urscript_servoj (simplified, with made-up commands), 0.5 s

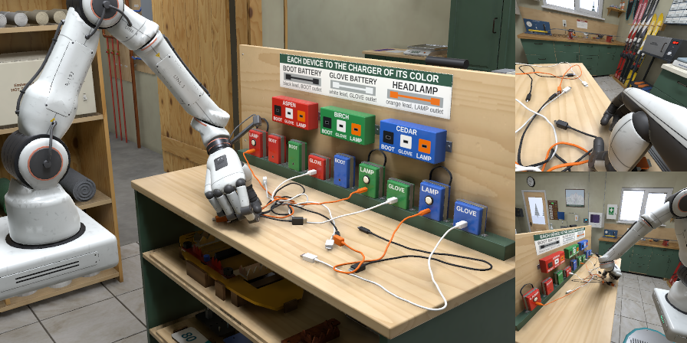R joints -2 22 120 -71 74 156, 522 -171 16, 32 -31 -90, -66 -75 2, 16, tips 24 38 154, 25 91 157, 9 61 105, -14 58 92, -31 55 85. Torso joints 517. Base. Camera -276 -1300 570, 55 78 -30, 81 -58 -2
servoj([-0.0428, 0.3875, 2.0936, -1.2430, 1.2977, 2.7278])
rq_move(225)
set_thumb([0.024, 0.038, 0.154])
set_index([0.025, 0.091, 0.157])
set_middle([0.009, 0.061, 0.105])
set_ring([-0.014, 0.058, 0.092])
set_little([-0.031, 0.055, 0.085])
set_torso([0.517])
set_base([0.000, 0.000, 0.0000])

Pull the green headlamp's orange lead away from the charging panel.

servoj([-0.0322, 0.2877, 2.1472, -1.2772, 1.2643, 2.6534])
rq_move(230)
set_thumb([0.024, 0.042, 0.155])
set_index([0.025, 0.091, 0.156])
set_ring([-0.014, 0.057, 0.094])
set_little([-0.030, 0.055, 0.085])
